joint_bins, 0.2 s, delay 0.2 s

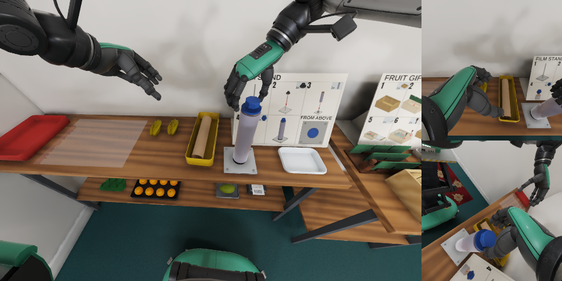R joints 120 33 -102 81 141 -79 -71, 502 -53 285, 2 0 -100, -42 91 -1, 63, tips 8 3 123, 21 81 126, 4 81 125, -13 82 122, -27 84 109. L joints 123 81 -93 131 78 -62 88, 496 188 329, 19 -54 -82, -94 -34 1, 80, tips 15 1 125, 21 -94 125, 4 -94 125, -12 -95 122, -27 -93 108. Torso joints 224. Base. Head 6 39. Camera 164 7 502, 66 8 -74, 11 -99 -2

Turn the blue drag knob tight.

128 128 128 129 128 128 129 127 129 132 128 128 128 128 128 128 128 128 128 128 128 128 128 128 129 128 129 128 128 127 213 128 128 128 128 128 128 128 128 128 128 128 128 128 128 128 128 128 128 128 128 128
